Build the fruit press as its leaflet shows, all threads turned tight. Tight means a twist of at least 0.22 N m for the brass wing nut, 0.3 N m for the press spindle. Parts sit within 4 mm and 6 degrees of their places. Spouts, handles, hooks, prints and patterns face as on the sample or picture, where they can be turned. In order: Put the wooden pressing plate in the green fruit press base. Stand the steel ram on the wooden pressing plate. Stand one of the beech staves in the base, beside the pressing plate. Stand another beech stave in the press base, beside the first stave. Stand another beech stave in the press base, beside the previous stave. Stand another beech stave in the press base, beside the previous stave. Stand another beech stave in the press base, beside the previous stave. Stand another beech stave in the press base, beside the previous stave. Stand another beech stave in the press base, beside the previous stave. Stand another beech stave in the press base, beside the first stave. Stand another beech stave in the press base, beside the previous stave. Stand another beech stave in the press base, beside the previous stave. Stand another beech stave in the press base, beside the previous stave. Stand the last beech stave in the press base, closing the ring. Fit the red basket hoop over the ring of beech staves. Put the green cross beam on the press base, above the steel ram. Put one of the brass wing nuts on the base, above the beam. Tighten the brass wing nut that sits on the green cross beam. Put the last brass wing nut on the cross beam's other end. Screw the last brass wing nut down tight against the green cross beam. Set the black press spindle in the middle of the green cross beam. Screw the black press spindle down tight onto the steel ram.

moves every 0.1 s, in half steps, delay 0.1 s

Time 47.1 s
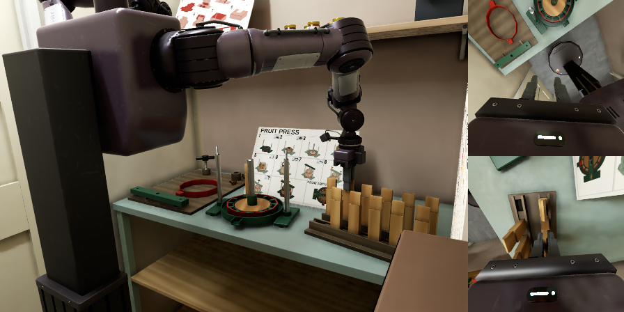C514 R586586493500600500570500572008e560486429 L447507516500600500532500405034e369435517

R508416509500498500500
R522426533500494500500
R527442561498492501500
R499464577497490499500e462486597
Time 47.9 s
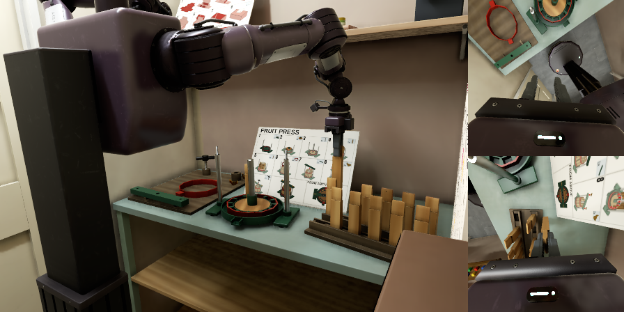C514 R579569518498600501561500579008e551479450 L447507516500600500532500405034e369435517

R410506552507490508500
R407512551507490508500
R406514549505492509500
R406514549505492509500
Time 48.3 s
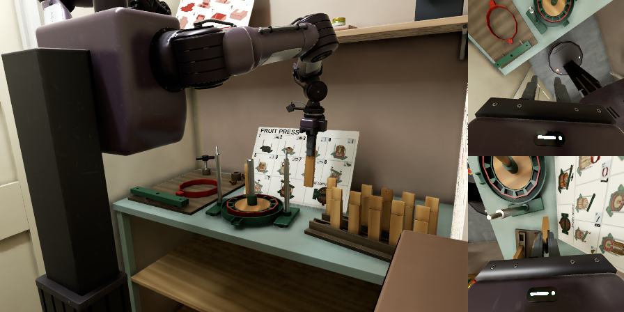C514 R559571529492600505555500583008e548482455 L447507516500600500531500405034e369435517

R405516547505490509500
R406518545505490509500e473512537
R406520545505490509500
R408522541504490507500
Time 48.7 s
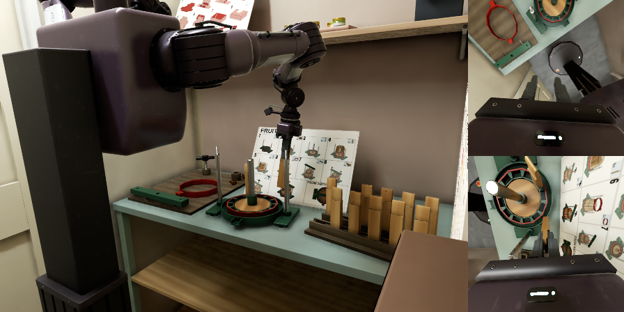C514 R538575540485599508549500587008e543485463 L447507516500600500532500405034e369435517

R415526537502492503500
R441530526
R467528515502498499500
R488518503
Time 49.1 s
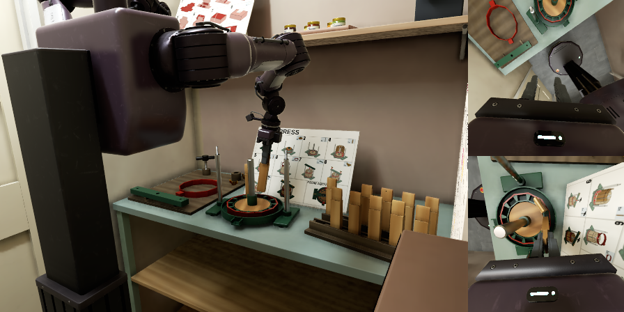C514 R524582547484598508545500589008e536490469 L446507516500600500532500405034e369435517

hold
hold
R500498496
hold
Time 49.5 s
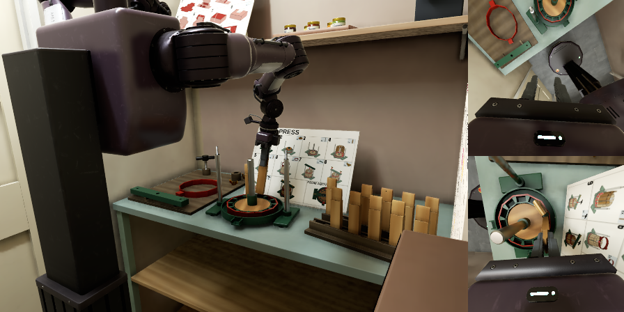C514 R524583547484598508545500589008e536490469 L447507516500600500532500405034e369435517

hold
hold
R500500496
hold
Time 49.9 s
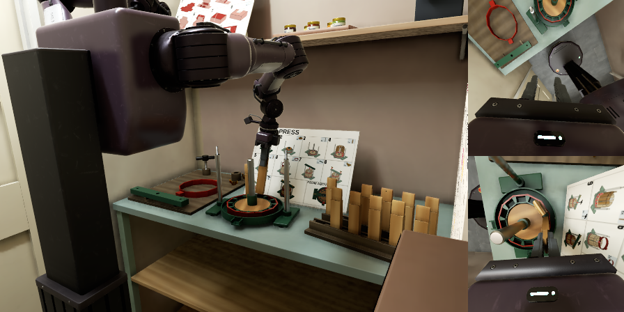C514 R524583547484598508545500589008e536490470 L446507516500600500532500405034e369435517

hold
hold
R500498496501502502500
R498500497499504503500
R498510497
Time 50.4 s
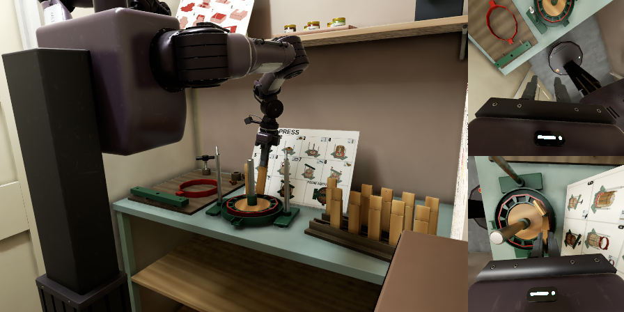C514 R524583547483598508546500589008e536491469 L446507516500600500532500405034e369435517

R501518497
R506512499
R510502501501500497500
R496502505495500487500
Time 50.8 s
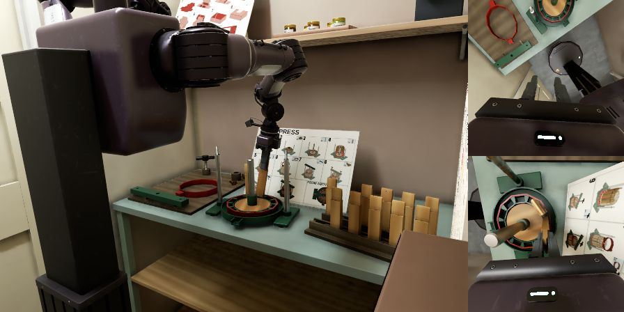C514 R525586547483598508546501589008e535492470 L447507516500600500532500405034e369435517

R484506508488500477500
R476510507489500474500
R480516505493502481500
R487518501
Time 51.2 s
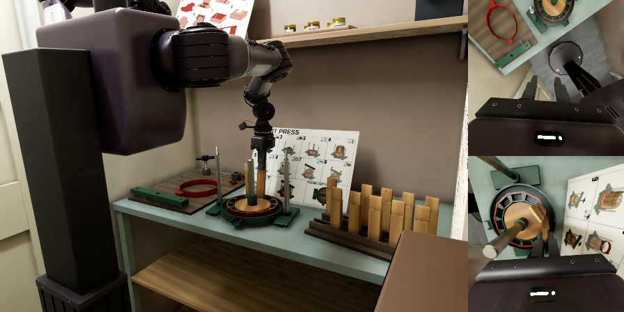C514 R521588549498600501546500589008e522493479 L446507516500600500532500405034e369435517

R495518499500500500500
R498512497
hold
hold
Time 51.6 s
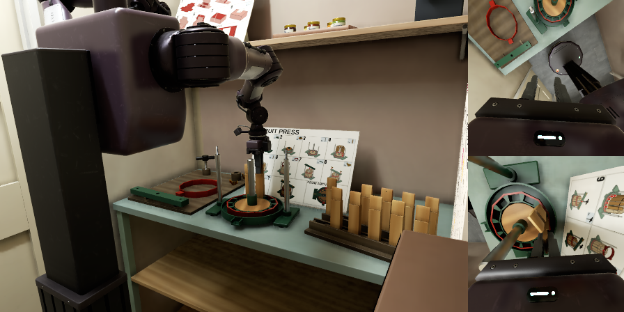C514 R521591550500600500547500588008e520495479 L447507516500600500531500405034e370435517

hold
R498502497501500502512
hold
hold
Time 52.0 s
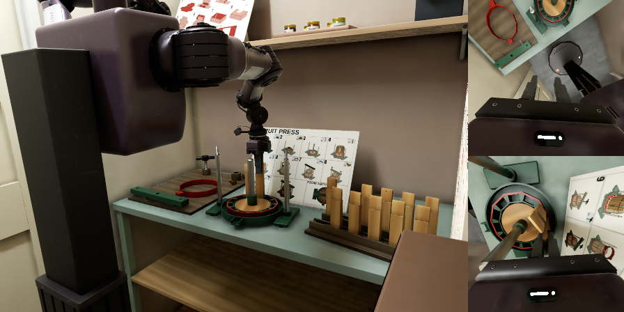C514 R521591550501600499547500588008e520495480 L446507516500600500532500405034e369435517

hold
hold
hold
hold
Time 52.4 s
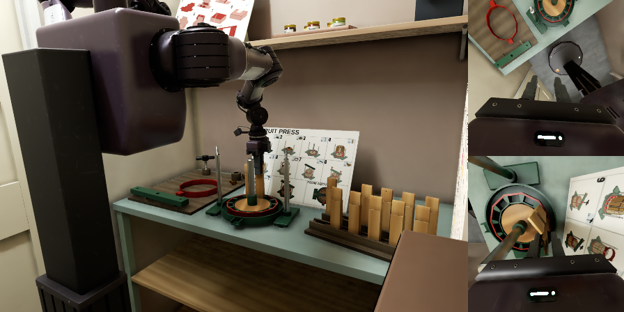C514 R520591550500600500547500588020e521495479 L446507516500600500532500405034e369435517

hold
hold
hold
hold
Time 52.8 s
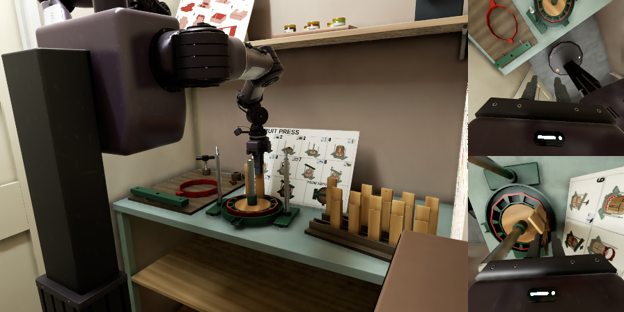C514 R520591550500600500547500588020e521495479 L446507516500600500532500405034e369435517

hold
R502498492
hold
hold
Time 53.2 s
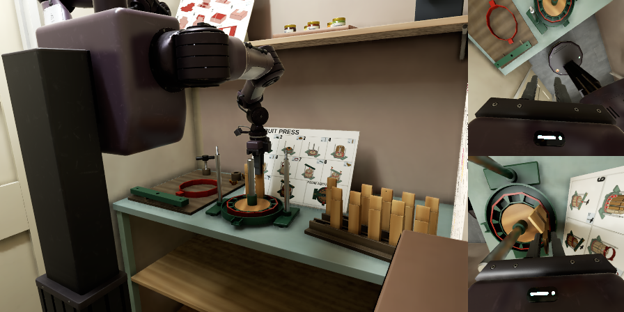C514 R521591549500600500547500588020e522495479 L446507516500600500532500405034e369435517

hold
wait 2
R500468496
R501436495
R512420488
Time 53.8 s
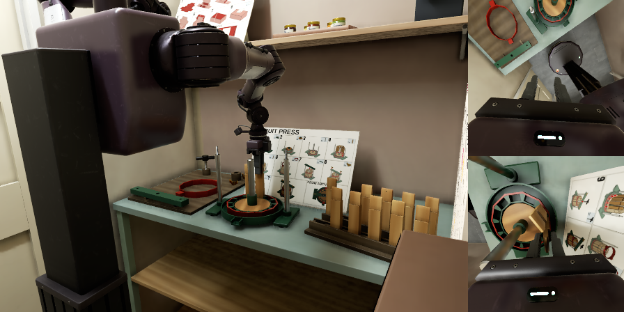C514 R521586550500600500547500588020e523491478 L446507516500600500532500405034e369435517

R525424476500502500500
R552442458500508500500e547458465
R576462443500510500500e557462455
R585478435498510501500e557468447
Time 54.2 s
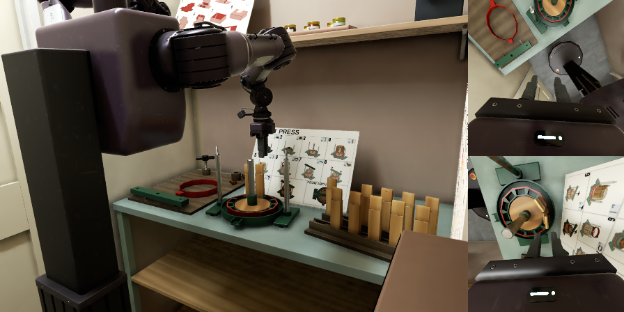C514 R529573543500600500550500587020e534481470 L446507516501600500531500405034e369435517

R586488433498512501500e553478445
R581496429500512500500
R577498426500510500500
R570506419500510500500
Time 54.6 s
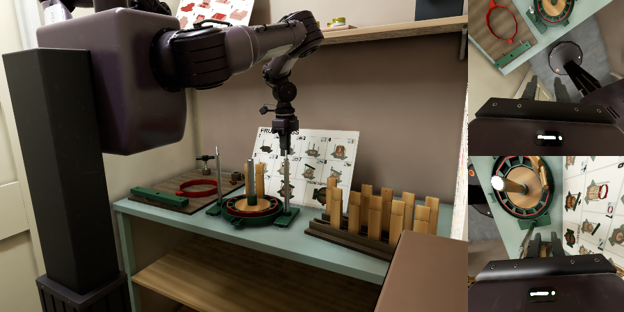C514 R547570529500600500557500582020e547477455 L447507516500600500532500405034e369435517

R561512410500512500500
R551516406500512500500
R545518403500510500500e534502424
R541518401499510498500
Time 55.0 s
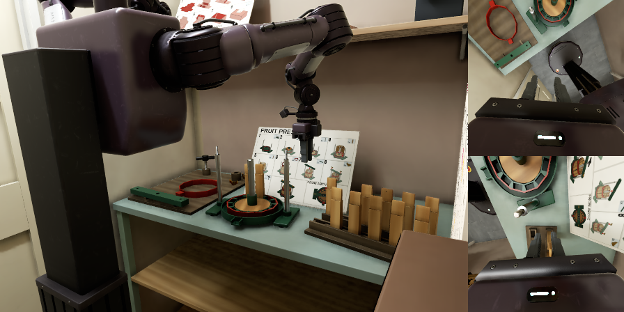C514 R561573510500600501564500577020e557478437 L447507516500600500532500405034e369435517

R538518403500512500500
R536520404498510501500
R535520407500506500500
R527518424
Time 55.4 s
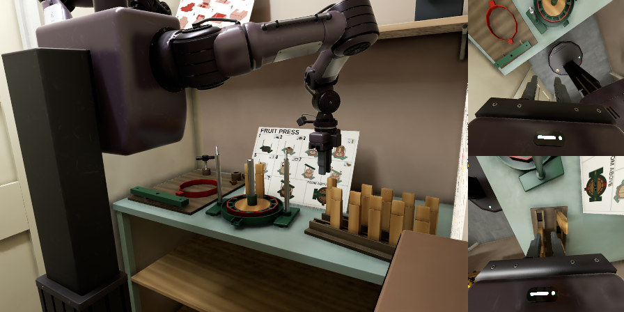C514 R570578488500600500569500572020e562481417 L447507516500600500532500405034e369435517

R518514448
R508508474497500499500
hold
R496498500
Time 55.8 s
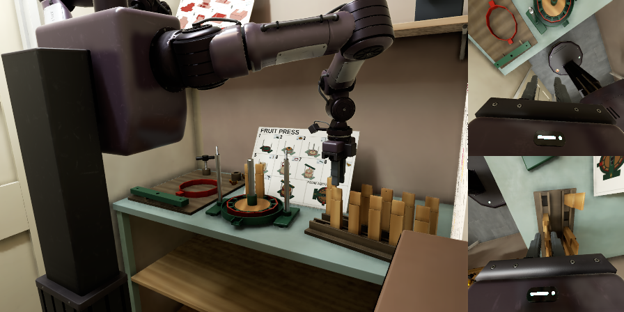C514 R573581479500600500570500572020e562482412 L447507516500600500531500405034e370435517

hold
hold
hold
hold
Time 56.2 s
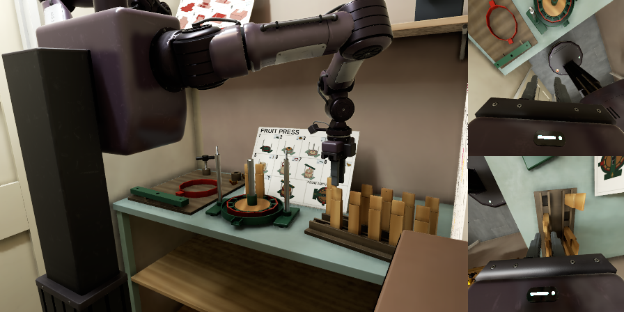C514 R573581479500600500570500572020e562482412 L447507516500600500532500405034e370435517

R497496502
hold
hold
hold
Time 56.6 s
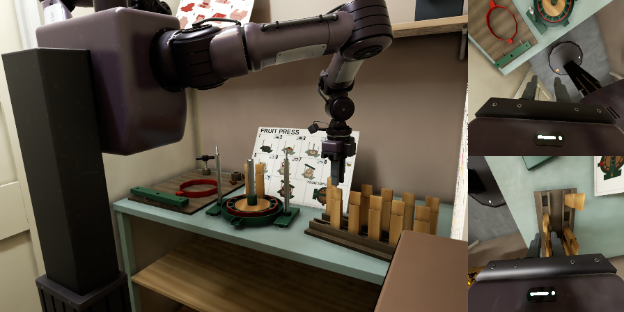C514 R573580479500600500570500571020e562482412 L447507516500600500532500405034e370435517

hold
R496526498
R497552499502502499500
R497556499
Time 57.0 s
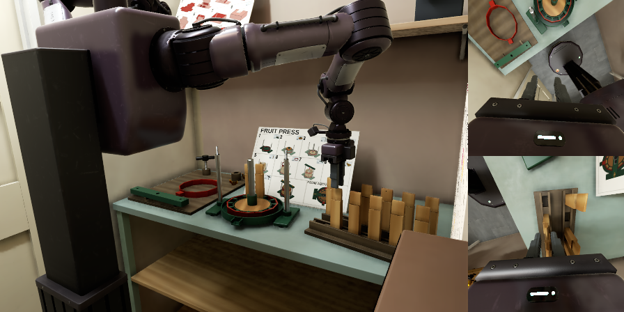C514 R573586479500600500570500571020e562484413 L447507516500600500531500405034e370435517

R497544502
R496524500500500500500
R497506499
hold
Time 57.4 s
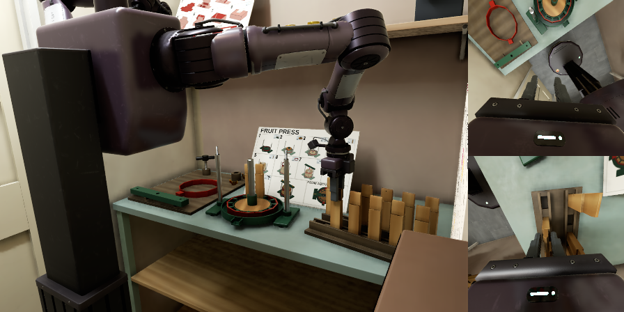C514 R573593479500600500571500571020e562487415 L447507516500600500532500405034e370435517

R497496499500500500480
hold
R497498499
hold
